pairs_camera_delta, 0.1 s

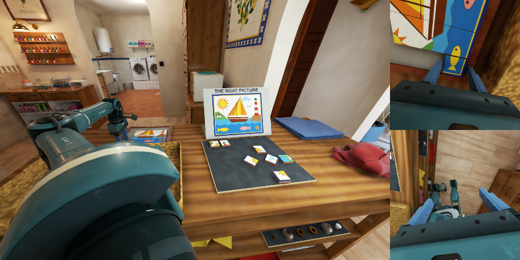R 392 82 -59, 0 87 50, 55 42 -73, 110. L -392 61 715, 0 87 50, 6 50 -86, 58. Base. Head 57 30. Camera 440, 0 -87 -50

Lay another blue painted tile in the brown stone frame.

R: position x=+0 y=+0 z=+0 | L: position x=+0 y=-1 z=-1 rotation rx=+0.0 ry=+0.0 rz=-0.1 grip=+6 | base forward=+0 left=+0 turn_left=+0.0
